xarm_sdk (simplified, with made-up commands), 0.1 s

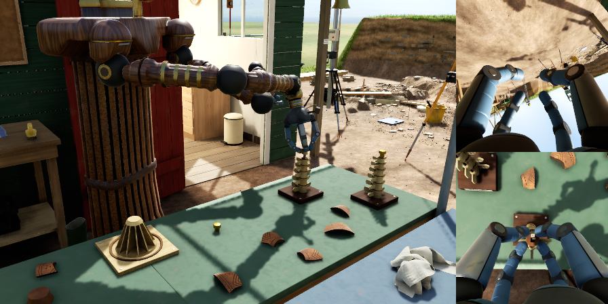R 729 188 225, 32 -21 -92, -91 -33 -24, 25, tips 0 -20 178, 21 0 178, 1 25 179, -24 0 178. L 430 851 305, 38 66 -64, -92 34 -20, 48, tips 0 34 179, 34 0 179, 0 -34 179, -34 0 179. Base. Camera 1078 -1436 769, -38 87 -33, 92 40 0
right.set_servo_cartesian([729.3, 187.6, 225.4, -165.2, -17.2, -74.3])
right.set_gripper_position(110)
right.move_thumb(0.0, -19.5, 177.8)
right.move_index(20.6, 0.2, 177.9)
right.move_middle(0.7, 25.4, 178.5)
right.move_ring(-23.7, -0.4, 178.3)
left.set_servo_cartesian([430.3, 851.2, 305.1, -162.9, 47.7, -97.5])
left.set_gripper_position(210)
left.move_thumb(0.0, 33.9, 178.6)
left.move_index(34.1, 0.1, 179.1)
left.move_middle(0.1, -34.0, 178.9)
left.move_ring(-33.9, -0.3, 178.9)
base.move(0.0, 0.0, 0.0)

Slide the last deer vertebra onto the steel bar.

right.set_servo_cartesian([729.6, 187.6, 216.3, -165.2, -17.2, -74.3])
right.set_gripper_position(43)
right.move_thumb(0.0, -17.5, 176.7)
right.move_index(13.5, 2.2, 174.6)
right.move_middle(-0.3, 12.4, 172.5)
right.move_ring(-17.2, 3.5, 176.0)
left.set_servo_cartesian([430.3, 851.3, 305.0, -162.8, 47.7, -97.5])
left.set_gripper_position(212)
left.move_thumb(0.0, 34.0, 178.6)
left.move_index(34.3, 0.1, 178.9)
left.move_middle(0.0, -34.5, 179.1)
left.move_ring(-33.3, -0.3, 178.9)
